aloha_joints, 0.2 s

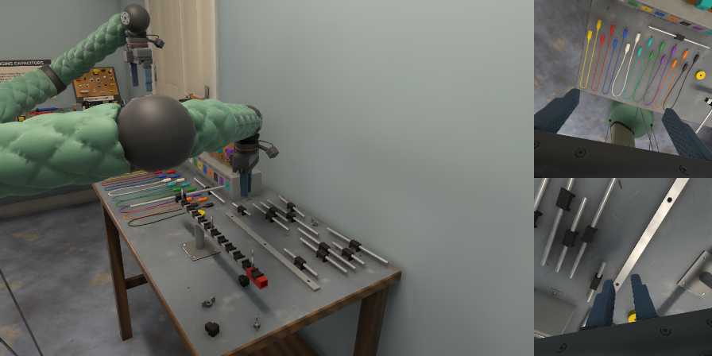R joints 102 6 -105 80 -76 78 -85, 805 195 115, 0 0 -100, -41 -91 0, 23. L joints 130 88 -97 123 109 -116 67, 491 535 368, 0 0 -100, 47 -88 0, 110. Torso joints 551. Camera 674 -834 577, 17 91 -38, 98 -17 3
[2.261, 1.536, -1.696, 2.143, 1.908, -2.024, 1.166, 1.00, 1.775, 0.102, -1.836, 1.392, -1.329, 1.369, -1.483, 0.21, 0.551]

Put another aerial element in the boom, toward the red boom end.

[2.260, 1.538, -1.697, 2.144, 1.907, -2.023, 1.166, 1.00, 1.747, 0.058, -1.867, 1.236, -1.310, 1.354, -1.344, 0.21, 0.552]
